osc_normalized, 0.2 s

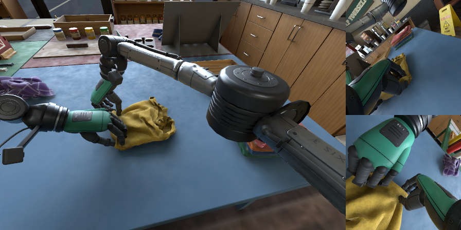R 578 139 19, 5 -25 -97, -18 95 -26, 5, tips 16 40 122, 21 61 125, 4 61 125, -12 56 122, -28 58 109. L 459 118 20, 5 -31 -95, -18 93 -31, 5, tips 16 -40 122, 21 -60 125, 4 -60 125, -13 -57 122, -28 -58 109. Base. Head -6 30. Camera 204 -9 378, 70 -9 -71, -10 -99 3

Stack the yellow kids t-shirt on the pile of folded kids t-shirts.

[0.005, -0.021, 0.027, 0.017, 0.012, 0.001, 1.00, 0.000, 0.000, 0.000, 0.003, -0.008, 0.001, 0.003, -0.009, -0.003, 0.000, 0.000, 0.000, 0.000, 0.000, 0.000, 0.002, -0.017, 0.024, 0.027, 0.009, -0.001, 1.00, 0.000, -0.006, -0.004, 0.003, 0.007, -0.006, 0.000, 0.000, 0.000, -0.001, 0.008, -0.004, 0.000, 0.000, 0.000, 0.000, 0.000, 0.000, 0.000, 0.000]
